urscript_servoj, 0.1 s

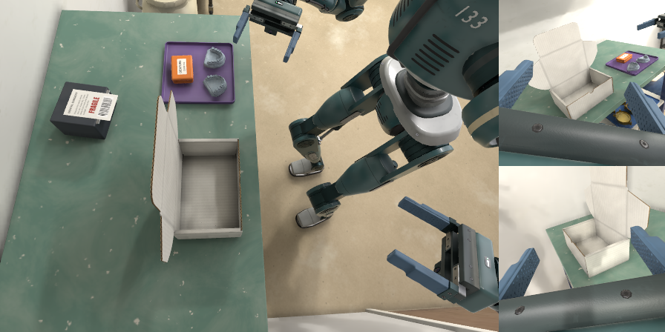R joints -8 23 3 135 -100 52 -43, 397 -115 227, 57 82 -7, 82 -57 5, 110. L joints -33 37 61 129 128 -67 105, 314 342 315, 67 -74 -7, -69 -59 -42, 110. Torso joints 417. Base. Camera 591 344 744, -17 -33 -93, -96 25 8
servoj([-0.1414, 0.4038, 0.0544, 2.3592, -1.7494, 0.9131, -0.7567]) # right
rq_move(0) # right
servoj([-0.5760, 0.6460, 1.0710, 2.2589, 2.2418, -1.1729, 1.8377]) # left
rq_move(0) # left
set_torso([0.417])
set_base([0.000, 0.000, 0.0000])

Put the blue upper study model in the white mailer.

servoj([-0.1300, 0.4102, 0.0501, 2.3692, -1.8316, 0.9241, -0.6661]) # right
rq_move(56) # right
servoj([-0.5701, 0.6728, 1.0369, 2.2455, 2.2193, -1.1484, 1.8455]) # left
rq_move(93) # left
